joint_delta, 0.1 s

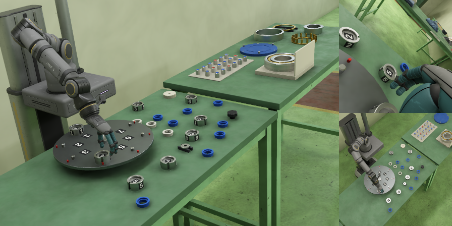R joints 65 54 49 90 -61 22 22, 558 -239 94, 0 0 -100, 98 -21 0, 54, tips 13 5 105, 21 72 106, 5 72 106. Torso joints 590. Base. Camera 1583 -1092 783, -60 69 -41, 78 62 -9

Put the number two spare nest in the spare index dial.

R370509455428489527587517t500492500i499508500m500509500 B500500500
